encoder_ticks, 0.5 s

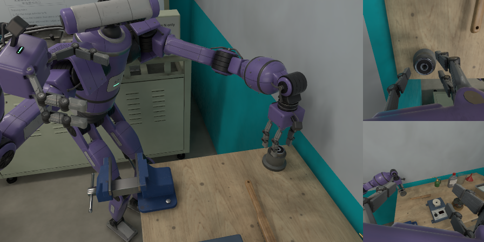R joints 39 81 56 102 -76 86 12, 501 -412 1425, 82 50 -29, 43 -86 -27, 128. L joints 100 36 -43 51 -117 100 -5, 766 118 1000, 6 -1 -100, -57 -82 -3, 72. Torso joints 441. Camera 888 -703 1704, -44 65 -62, 83 56 0
2490,2975,2687,3205,1183,3022,2190,128,3184,2463,1561,2632,721,3186,1991,72,441

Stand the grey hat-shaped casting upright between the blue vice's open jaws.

2490,2975,2687,3204,1184,3022,2188,128,3205,2425,1544,2532,725,3186,1946,72,441
